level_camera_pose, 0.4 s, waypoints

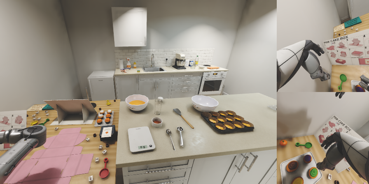R -1030 572 471, -15 98 -9, -70 -4 71, 64, tips 12 11 134, 26 92 135, 6 91 135, -11 44 72. L -1180 388 536, 0 100 0, 60 -1 -80, 79, tips 11 -3 134, 26 -99 135, 7 -99 135, -11 -43 72. Base. Camera 779, 0 41 91, 100 1 0
R243643368485598491430496571064t500500500i500500500m500500500r500500500 L205597384500600500560499420079t500500500i500500500m500500500r500500500 B500500500

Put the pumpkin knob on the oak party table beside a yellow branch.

R220654353486599498437493577065t500499500 L205597384500600500560500420079i500501500r500499500
